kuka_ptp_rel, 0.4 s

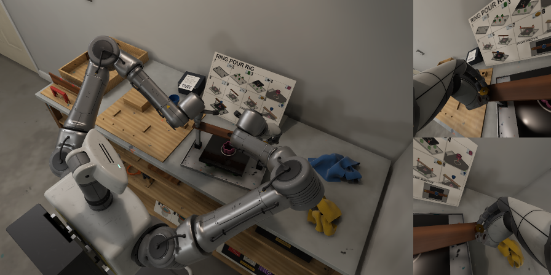R joints 120 61 -117 119 72 -64 108, 664 -196 1040, 0 1 -100, 93 -38 0, 16, tips 16 35 133, 25 69 135, 6 65 134, -11 43 68. L joints 122 47 -106 125 86 -85 138, 583 93 1042, 0 1 -100, -75 -66 0, 17, tips 16 -35 133, 26 -69 135, 7 -67 135, -10 -43 67. Torso joints 646. Base. Camera -76 -501 2002, 49 41 -77, 63 -77 0

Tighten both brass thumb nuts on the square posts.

R: PTP_REL {A1 1.11, A2 -13.66, A3 1.00, A4 -14.81, A5 25.00, A6 -20.72, A7 31.74}
R: GRIP(1.1)
R: SET_thumb({thumb_x -1.1, thumb_y -4.2, thumb_z 2.5})
R: SET_index({index_x 0.6, index_y 0.5, index_z 0.5})
R: SET_middle({middle_x 0.6, middle_y 1.9, middle_z 1.8})
R: SET_ring({ring_x 0.0, ring_y 0.5, ring_z -3.9})
L: PTP_REL {A1 -5.93, A2 13.87, A3 0.05, A4 5.92, A5 -18.51, A6 25.10, A7 -41.87}
L: GRIP(1.4)
L: SET_thumb({thumb_x -0.4, thumb_y 2.2, thumb_z 0.8})
L: SET_middle({middle_x 0.3, middle_y -1.5, middle_z 0.6})
L: SET_ring({ring_x 0.0, ring_y -0.5, ring_z -2.7})
SET_base({forward 0.0, left -0.1, turn_left -0.05})
